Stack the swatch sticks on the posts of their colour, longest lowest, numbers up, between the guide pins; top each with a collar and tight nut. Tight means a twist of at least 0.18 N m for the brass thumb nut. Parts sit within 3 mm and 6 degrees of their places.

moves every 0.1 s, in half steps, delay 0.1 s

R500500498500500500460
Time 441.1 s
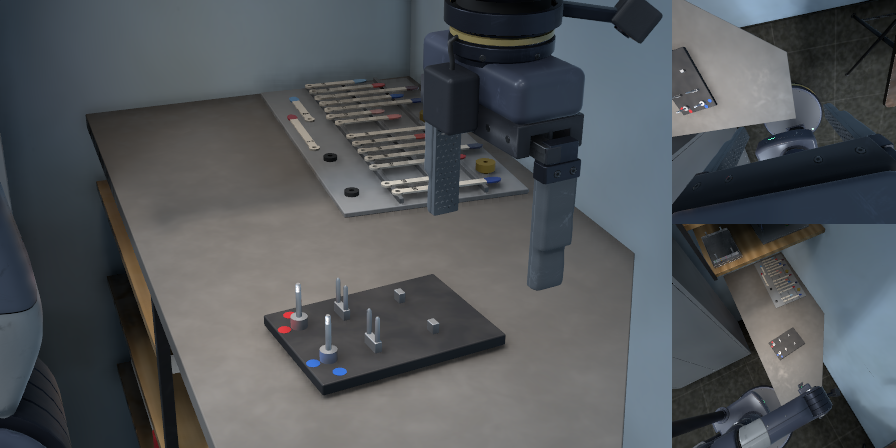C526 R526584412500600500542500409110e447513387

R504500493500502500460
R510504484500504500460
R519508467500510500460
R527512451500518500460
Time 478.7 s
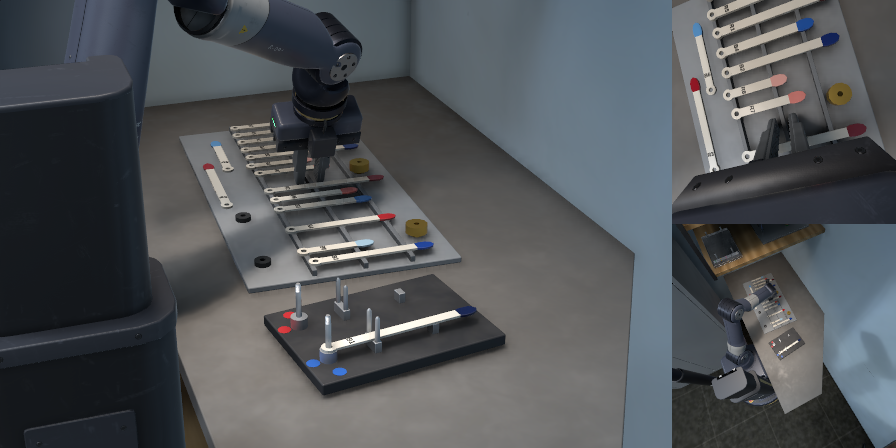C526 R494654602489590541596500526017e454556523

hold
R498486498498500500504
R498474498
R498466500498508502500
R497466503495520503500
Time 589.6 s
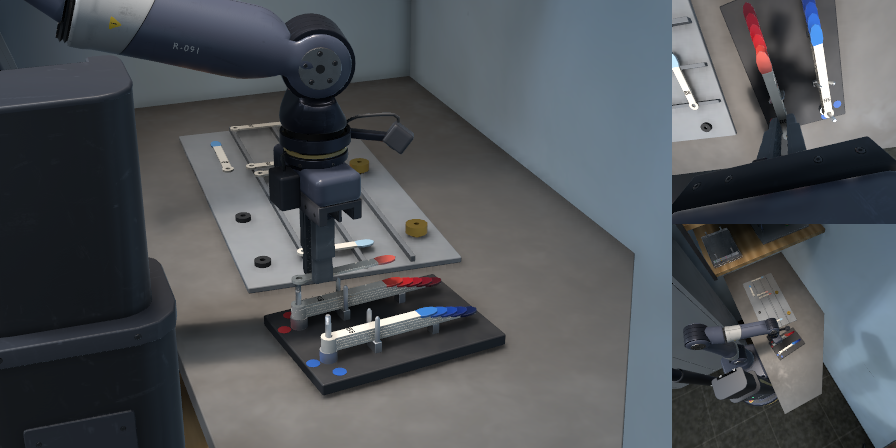C526 R497640505500600500542500409011e420549492

hold
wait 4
R502500502
hold
hold
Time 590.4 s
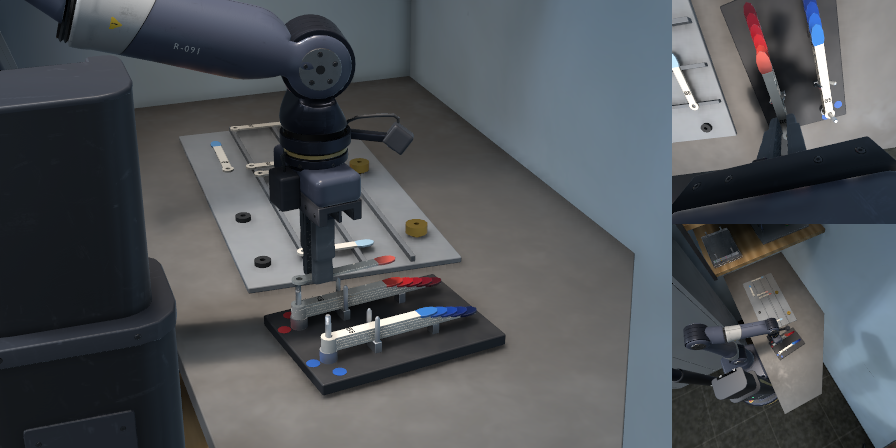C526 R497640505500600500542500409011e420549492

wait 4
R500502500
R498504502
R498506502
R500508502
R500512500
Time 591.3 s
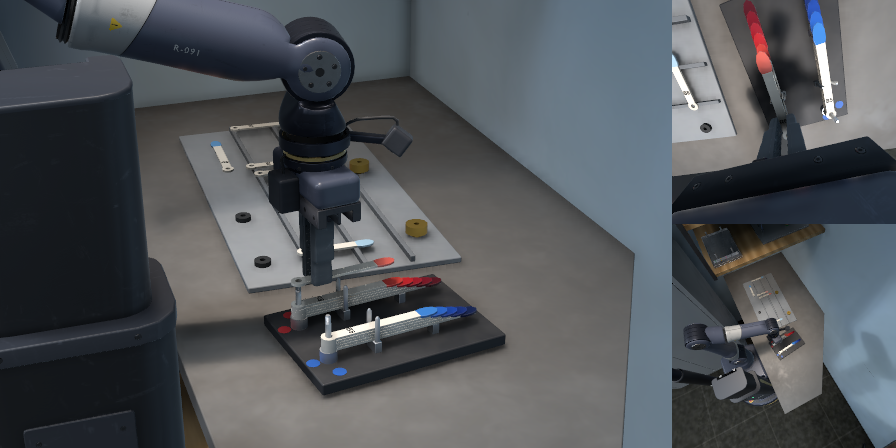C526 R497640505500600500542500409011e420549492

R500512500
R500510500
R500510500
R500512500
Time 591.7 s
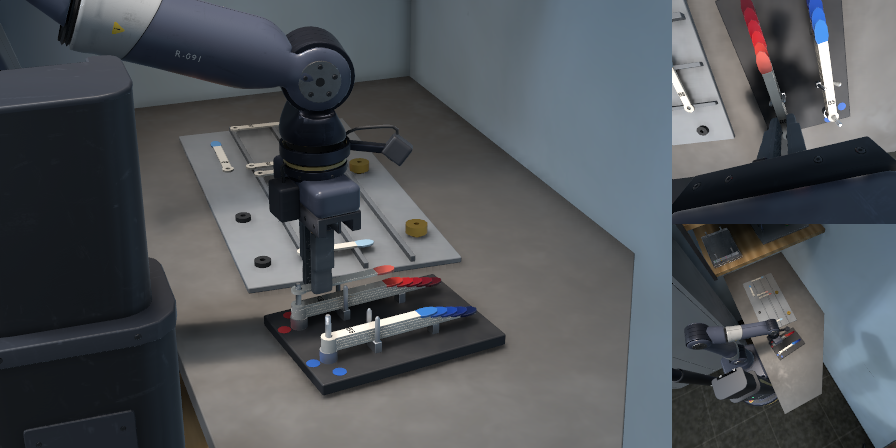C526 R497643505500600500542500409011e421549492

R500512500
R500512500
R500512500
R500508500
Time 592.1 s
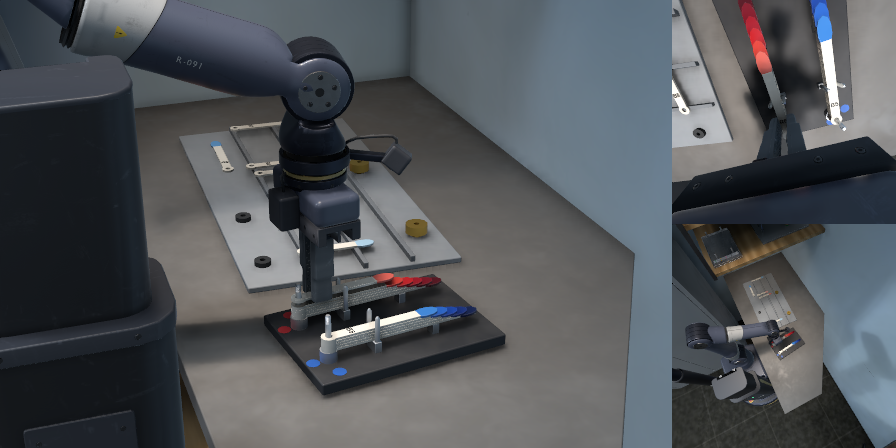C526 R497645505500600500542500409011e422549493

R500504500
hold
hold
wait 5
R502500500500500500510
